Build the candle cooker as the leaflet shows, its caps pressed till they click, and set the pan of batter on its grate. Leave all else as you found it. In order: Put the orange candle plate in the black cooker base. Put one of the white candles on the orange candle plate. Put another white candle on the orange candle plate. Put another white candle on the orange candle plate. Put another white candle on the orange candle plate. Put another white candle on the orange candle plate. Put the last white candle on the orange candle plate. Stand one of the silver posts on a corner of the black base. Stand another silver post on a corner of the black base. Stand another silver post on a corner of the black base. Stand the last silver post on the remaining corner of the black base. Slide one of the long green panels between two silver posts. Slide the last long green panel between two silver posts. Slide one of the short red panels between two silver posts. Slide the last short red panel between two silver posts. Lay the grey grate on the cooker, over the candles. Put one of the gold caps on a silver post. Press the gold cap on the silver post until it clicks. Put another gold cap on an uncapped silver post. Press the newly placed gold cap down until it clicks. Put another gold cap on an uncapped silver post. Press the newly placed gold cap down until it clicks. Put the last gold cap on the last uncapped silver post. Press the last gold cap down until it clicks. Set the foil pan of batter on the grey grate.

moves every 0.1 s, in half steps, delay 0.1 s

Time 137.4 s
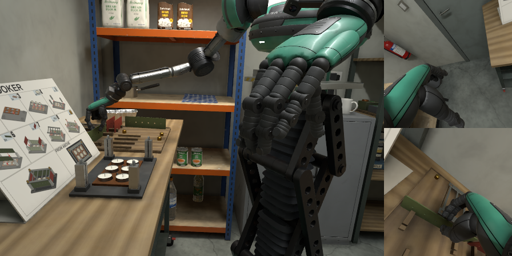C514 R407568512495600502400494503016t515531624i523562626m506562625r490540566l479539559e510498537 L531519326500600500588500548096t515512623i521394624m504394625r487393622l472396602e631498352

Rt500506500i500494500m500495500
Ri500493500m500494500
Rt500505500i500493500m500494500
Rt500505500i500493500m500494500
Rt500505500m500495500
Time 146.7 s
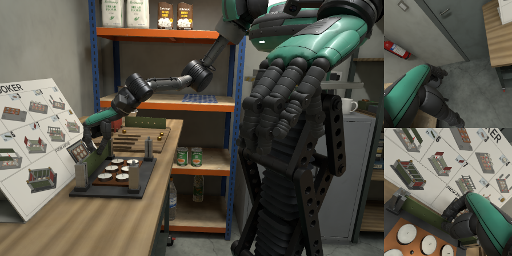C514 R436564430490599503401490502000t515539624i524553626m506554625r490543556l478542551e506511504 L531519326500600500588500548096t515512623i521394624m504394625r487393622l472396602e631498352

Rt500499499i500503499m500502499
Rt500492500i500511500m500507500r500498503l501498502
Ri500509500r500497504l500499503
Rt500495501i500505500r500498506l501498506
Rm500502500l500500504
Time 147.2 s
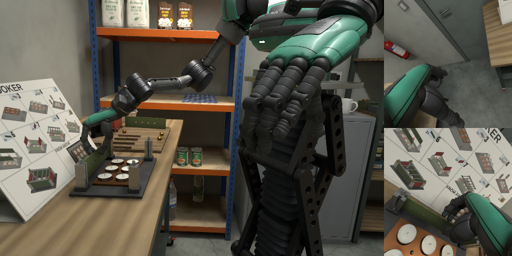C514 R436564430490599503401490502016t515531624i524563625m507561625r490540560l478540554e506511504 L531519326500600500588500548096t515512623i521394624m504394625r487393622l472396602e631498352

Rl500500502
Rr500500502l500500502
Rr500500502
Rr500500502
Rr500500502l500500501
R500488500r500500502
R502466502
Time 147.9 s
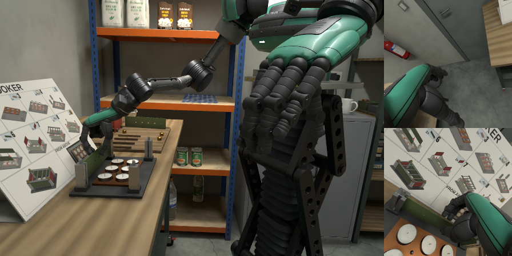C514 R436563430490599503401490502016t515531624i524562625m507562625r490540565l478540559e506511504 L531519326500600500588500548096t515512623i521394624m504394625r487393622l472396602e631498352

R503454523500508500500l501499501
R505456557500520500500
R507470586500530500500e509494552
R509484602500534498500
R508496608498538498500
